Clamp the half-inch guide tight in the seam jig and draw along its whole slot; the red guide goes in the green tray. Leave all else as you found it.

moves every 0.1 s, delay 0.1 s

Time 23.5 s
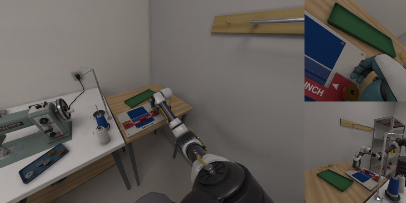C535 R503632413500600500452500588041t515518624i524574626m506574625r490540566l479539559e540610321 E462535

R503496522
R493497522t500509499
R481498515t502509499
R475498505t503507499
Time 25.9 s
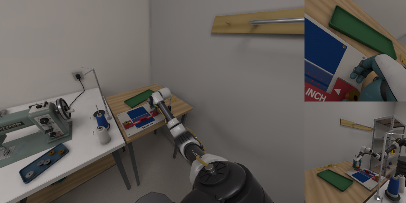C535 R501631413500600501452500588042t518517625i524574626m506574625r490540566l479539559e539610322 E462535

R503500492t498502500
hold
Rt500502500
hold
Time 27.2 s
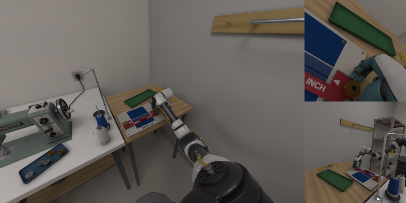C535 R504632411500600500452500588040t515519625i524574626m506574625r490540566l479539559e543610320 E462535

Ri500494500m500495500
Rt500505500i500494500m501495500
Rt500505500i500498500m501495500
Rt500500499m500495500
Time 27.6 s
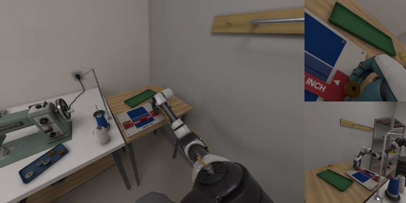C535 R504632411500600500452500588027t515525625i524567626m506568625r490540566l479539559e543610320 E462535

Rt500506499i499495499m500498499
Rt501511497i499492498m499496498r500500497l500500498
Rt501513497l501500497
Rt501513497i499492498m500495498r500500497
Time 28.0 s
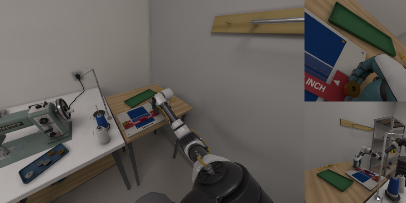C535 R504632411500600500452500588026t515526624i524566626m506567625r490540564l478539558e543610320 E462535

Rr500500497l501501497
Rr500500497
Rr500500497l500500498
Rr500500497l500500498
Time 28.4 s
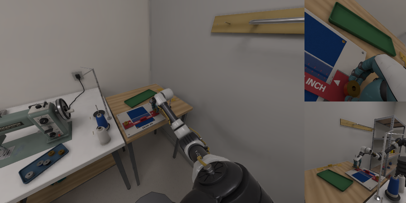C535 R504632411500600500452500588025t515526624i524566626m506567625r490540560l479540554e543610320 E462535

R500498498500496500500
R500498498500488500500r500501498l500501498
R500497499500482500500
R500496499500480500500t501513497i498491498m500494498r500501498
R500494498500482500500t502515496m500493497l500501499
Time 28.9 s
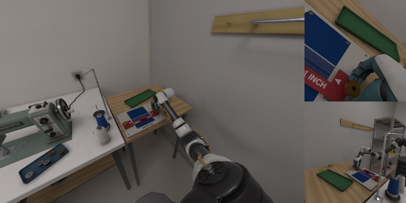C535 R504632411500600500440500580025t515526624i524566626m506567625r490541558l479541552e545609321 E462535

R500491498501486500500t502517495i498490497r499501499
R500488499500492500500t502514496i499491497m499494498
R499483500500498500500t501512498i499492498m499495499r499502499
R497483502500505500500t501512497
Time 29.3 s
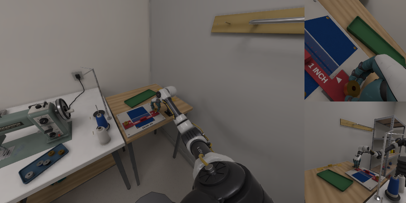C535 R504630411500600500426500567025t515527624i524566626m506566625r490542556l478542551e546605324 E462535

R494490505500511500500
R491496508500516501500t501513497
R491499510500519500500t501515497i499491498m500494498
R491499511501520500500t501516495i498490497m500493497
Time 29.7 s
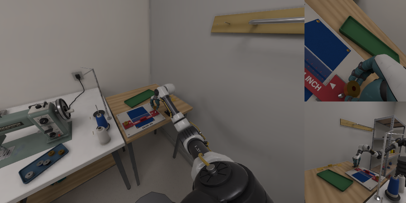C535 R502626414500600500435500576025t515526624i524566626m506566625r489543556l478542551e541605325 E462535

R491500511501520500500t502517495
R491500511500520500500
R491500511500519500500
R491500511500519500500
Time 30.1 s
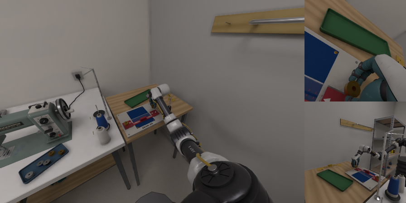C535 R498627419500600500461500592025t515526624i524566626m506566625r489543556l478542551e529606326 E462535

R491500511501519499500
R491499511501520499500
R490500510500520500500
R492504509500517500500
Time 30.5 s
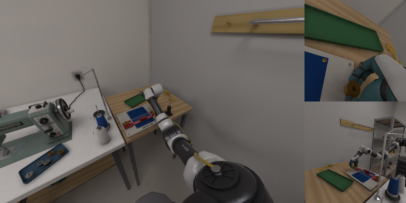C535 R495628424500600500484500599025t515526624i524566626m506566625r489543556l478542551e520604326 E462535

R494511506501513500500
R496515503501508499500
R498514501500504500500
R500508499
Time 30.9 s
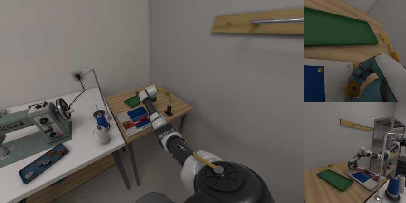C535 R493632427500600500503500600025t515526624i524566626m506566625r489543556l478542551e513601327 E462535

R500503498
hold
hold
hold
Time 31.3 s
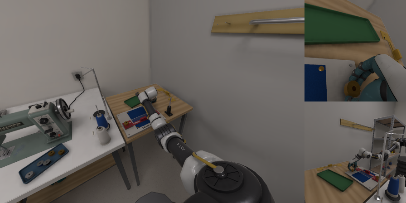C535 R493635428499600500504500600025t515526624i524566626m506566625r489543556l478542551e513601327 E462535

Rt501513497i499493498m500495498
Rt500504499i500498499m500498499
Rt500499500i500501500m500501500
Rt500497500i500503500m500503500
Rt500495500i500505500m500505500
Rt500492500i500509500m500509500r500498504l501498502
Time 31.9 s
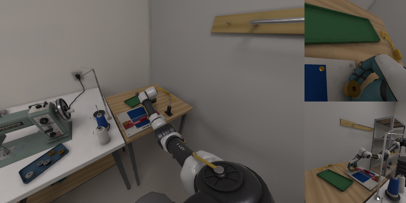C535 R493635428500600500504500600030t515524624i524569626m506568625r489543556l478542551e513601327 E462535

Rt500495500i500507500m500506500r500499503l501497503
Ri500503500m501503500r500498507l500498505
Rr500500504
Rr500500504l500500502
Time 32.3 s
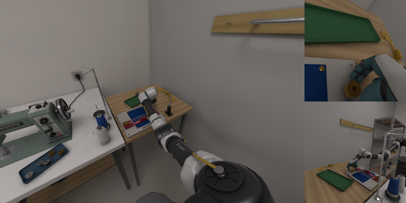C535 R493635427500600500504500600042t515518624i524576626m506575625r490541561l478539555e513601327 E462535

R500496498r500500502l501500502
R500488498r500500502
R499479497501500500500r500500502l501500502
R492471489505497501500
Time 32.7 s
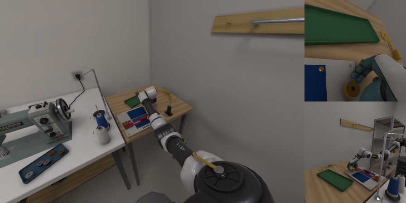C535 R493631427500600500504500600042t515518624i524575626m507575625r490541565l479539558e513601327 E462535

R483471477509493502500r500499501l500500502
R475480465512489503500l500500501
R471489459514487503500
R468496456514486503500
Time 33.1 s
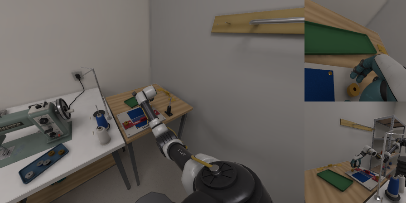C535 R485624418496599513494487599042t515518624i524575626m507575625r490540566l478539560e515609321 E462535

R465498454512485503500
R463499453507485501500
R462499453501484498500
R462499456495484496500
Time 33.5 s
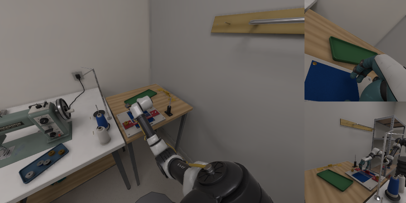C535 R471623401490596525475473593042t515518624i524575626m507575625r490540566l478539560e515622306 E462535

R463499458490485494500
R465500461487486493500
R468503464486487492500
R475512471489489493500
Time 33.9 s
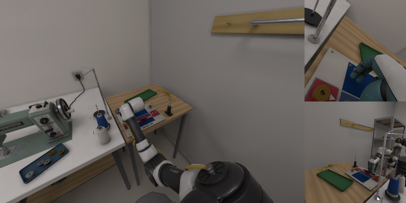C535 R457624385494599510454488588042t515518624i524575626m507575625r490540566l478539560e502623300 E462535

R482520479492493495500
R491521488495496498500
R497516495
R500508498500500500500
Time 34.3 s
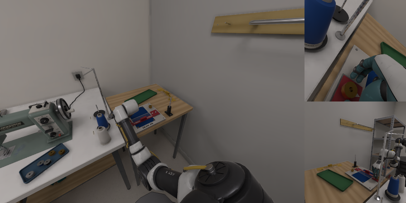C535 R451632378500600500446500584042t515518624i524575626m507575625r490540566l478539560e496622296 E462535

hold
hold
hold
Rt500505500i500494500m500496501
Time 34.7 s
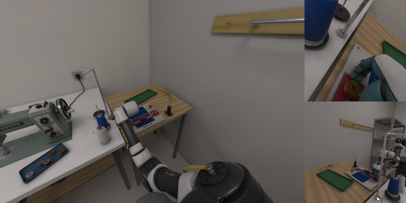C535 R451633377500600500446500584042t515518624i524575626m507575625r490540566l478539560e496622295 E462535

R500498499
Rt500505500i500494500m500495500
Rt500504500i500494500m500494500
Rt500504500i500494500m500494500
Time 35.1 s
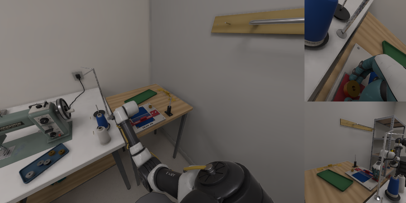C535 R451633377500600500446500584032t515523624i524569626m507570626r490540566l478539560e496622295 E462535

Rt500504500i500499500m500495500
Rt500505499i499495499m500497499
Rt501518495i498489497m499491496r500500498l501501498
Rt503530489i498483494m499486493r500500497
R500499499500498500500t504533487i497481493m499484492l501500497
R500498499500490500500t504533487i497481493m499483493r500500497l501500497
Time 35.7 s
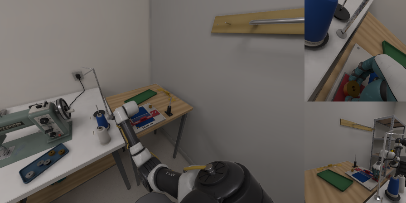C535 R451633377500600500446500584025t515526624i524566626m506566625r490540564l479540558e496622295 E462535

R500498498500481500500t504529489i497483494m500485494r500500497
R500498499501476500500t503523493i498485496m500489496l500500498
R500498499500475500500t503526491i498484495m500487495r500501497l500500498
R500498498500474500500t503530489i498482494m499486494l500500498
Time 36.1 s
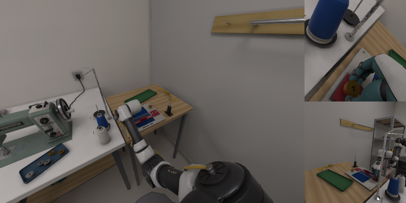C535 R451633378500600500429500571024t516527624i524566626m506565625r490540561l479539555e500622299 E462535

R500498498500473500500t503533487i497480493m499484493r500501497l500501498
R500498498500471500500l500501498
R500498498500469500500t502529489i497482494m500486494r500501498
R500498498500466500500t503531488i497481494m500485494l500501499
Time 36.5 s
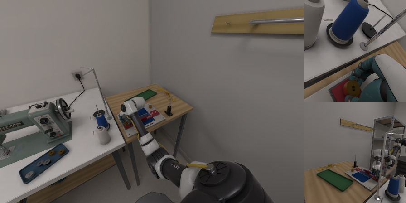C535 R451633377500600500408500540024t515527624i524566626m505565625r490541558l478540552e506620306 E462535

R500498498500467501500t503532487i497480493r500501499l500501499
R500498498500478501500r500501499l500501499
Rt503529489i498482494m501486494
Rt502526491i498483495m501488495r499501499
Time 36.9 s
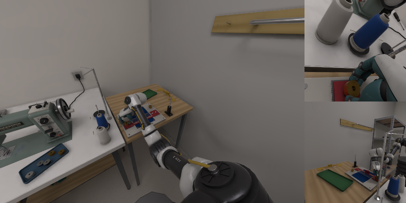C535 R451633377499600500400499500024t515527624i523567626m505565625r490542556l478541551e508614314 E462535

Rt501523493i498485496m500489496
Rt502526491i498483495m499487495
Rt501514497i499491498m500493498
Rt501500500i500500499m501500500r501500500
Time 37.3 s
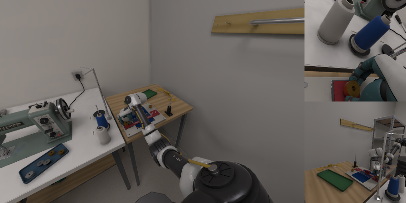C535 R451633377499600500400499499024t515527624i524566626m506566625r489543556l478542551e508614314 E462535

Rt501498500i500502500m501502500
Rt500497500i500504500m500504500
Rt500493500i500508500m500508500r500499502l500499501
Rm500508499r500497503l501498505
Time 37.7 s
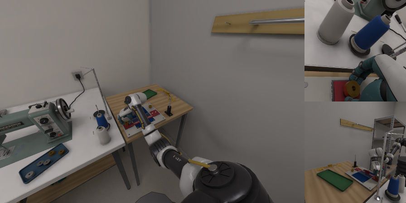C535 R451633377499600500400499499030t515524624i524569626m506569626r490543556l478542551e508614314 E462535

Rt500496500i500503500m500504500r500498506l500499504
Rt500499500r500499504l501498504
Rt500501500m500499500l501499504
Rr499501504l501499504
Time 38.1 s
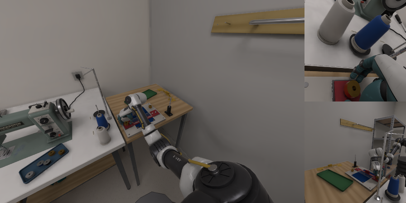C535 R451633377499600500400499499042t515518624i524575626m506575626r491540561l478540555e508614314 E462535

R497498499
R493497498r500500502
R489496502r500500502l500500501
R488497510
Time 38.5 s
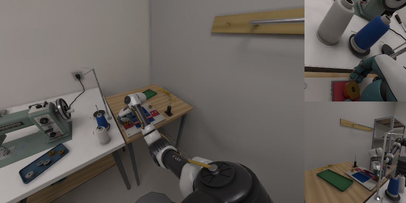C535 R450633377499600500400499499040t515519624i524574626m506574625r490541565l479539559e506613314 E462535

R484497513r500499501
R478497509500500500500t499506499
R476498497t500507499
R479498485t502508499
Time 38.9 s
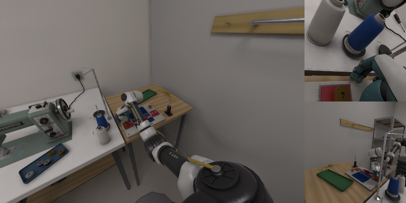C535 R444633382500600500400500499045t513514625i524574626m506574625r490540566l479539560e500608317 E462535

R489498477t504506500
R503498474t506504500
R515498480t506500501
R523499489t504497501
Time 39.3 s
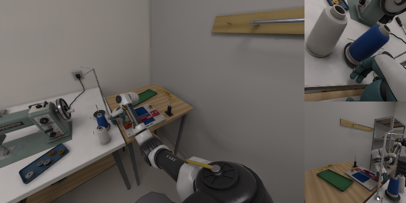C535 R440632375500600500400500499034t513525623i524574626m506574625r490540566l479539560e498611312 E462535

R523499502t502495501
R519500513t499493501
R509499521t497492501
R498498523t494494500
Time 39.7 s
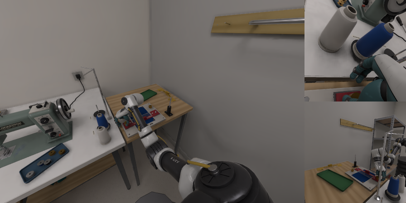C535 R447633375500600500400500499036t522523624i524574626m506574625r490540566l479539560e504614313 E462535

R486498518t492498500
R477497509t493502499
R475497497t495505499
R479497485t499507499
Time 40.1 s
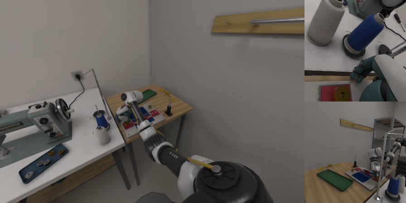C535 R444633381500600500400500499047t514512625i524574626m506574625r490540566l479539560e500608317 E462535

R489497477t503508500
R502498475t506506500
R514498479t509502501
R523499489t508497501
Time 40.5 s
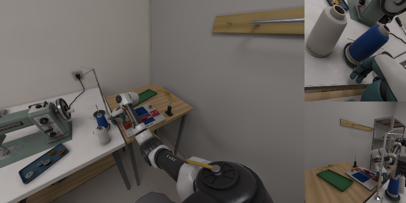C535 R440632375499600500400499498035t509525623i524574626m506574625r490540566l479539560e498611312 E462535

R524500502t505494502
R520500514t502491502
R510499520t498491501
R499499523t494492501
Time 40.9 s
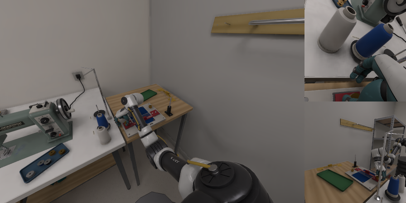C535 R447632375500600500400500499036t522524624i524574626m506574625r490540566l479539560e504614313 E462535

R486499518t492497500
R478498509t492502500
R475497496t494505499
R479497485t498508499
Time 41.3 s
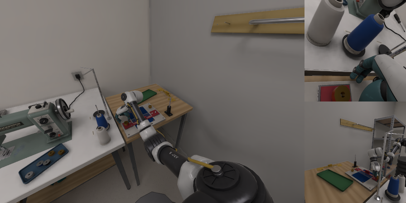C535 R444632382500600500400500499048t514511625i524574626m506574625r490540566l479539560e500608317 E462535

R489497477t503509499
R502497474t507507500
R514498479t508502501
R523499489t507497501
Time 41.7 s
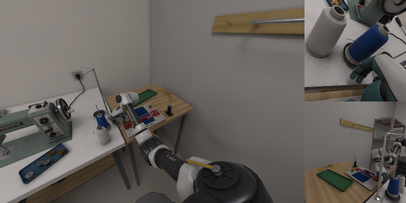C535 R440632375499600500400499498035t510525623i524574626m506574625r490540566l479539560e498611312 E462535

R525500502t505494501
R521500513t502491501
R513500516t498491501
R505499511t494492501
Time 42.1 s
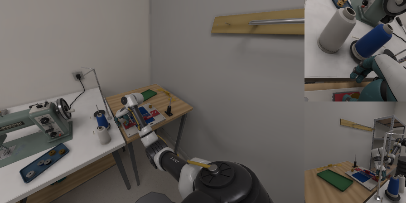C535 R447632375500600500400500499036t522524624i524574626m506574625r490540566l479539560e504614314 E462535

Rt493496500
R499498499t494499500
Rt496501500
Rt497502500
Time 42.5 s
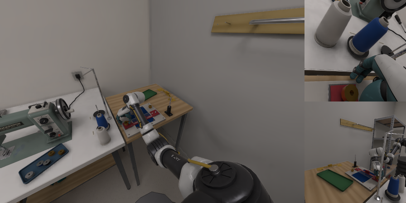C535 R449632377500600500400500499044t516515624i524574626m506574625r490540566l479539560e505613314 E462535

Rt498503500
R498498504t499504500
R493498511t500504500
R485498513t500505500
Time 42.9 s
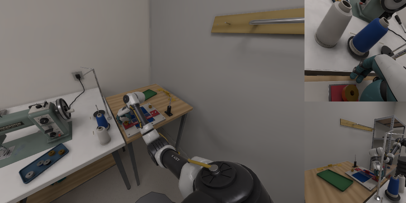C535 R449632378500600500400500499043t513516625i524574626m506574625r490540566l479539560e505612315 E462535

R478498507
R476498496t501506499
R479497485t502506499
R489498477t504506499
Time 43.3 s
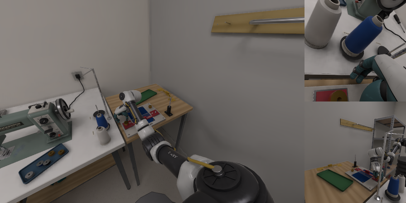C535 R442632381500600500400500499042t511518625i524574626m506574625r490540566l479539560e498607316 E462535

R503498474t506503500
R515499479
R523499490t504496501
R523500502t502494501
